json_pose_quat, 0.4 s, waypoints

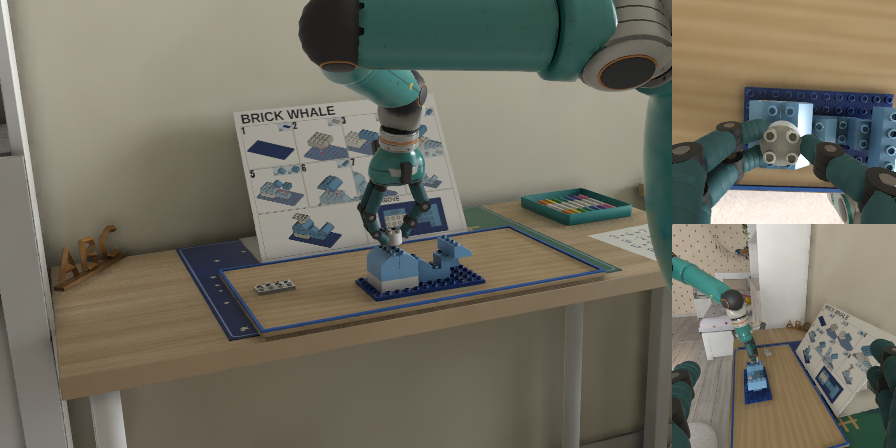R 397 -116 1121, 33 94 -12, 94 -32 6, 126, tips 0 -75 146, 12 74 147, -12 74 147. L 432 344 847, 22 -2 -97, -9 -100 0, 22, tips 0 20 144, 12 -20 146, -12 -20 146. Base. Camera -735 942 1228, 89 -38 -27, -41 -91 -5
{"right": {"position": [0.397, -0.116, 1.121], "rotation": [0.367, -0.597, -0.452, -0.552], "gripper": 0.126, "thumb": [0.000, -0.075, 0.146], "index": [0.012, 0.074, 0.147], "middle": [-0.012, 0.074, 0.147]}, "left": {"position": [0.432, 0.344, 0.847], "rotation": [0.006, 0.993, -0.045, 0.113], "gripper": 0.022, "thumb": [0.000, 0.020, 0.144], "index": [0.012, -0.020, 0.146], "middle": [-0.012, -0.020, 0.146]}, "base": [0.000, 0.000, 0.000]}

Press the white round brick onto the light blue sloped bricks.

{"right": {"position": [0.397, -0.116, 1.122]}, "left": {"position": [0.432, 0.346, 0.843], "rotation": [-0.007, 0.994, -0.046, 0.101], "gripper": 0.008, "thumb": [0.000, -0.004, 0.134], "index": [0.012, -0.002, 0.139], "middle": [-0.012, -0.001, 0.139]}}
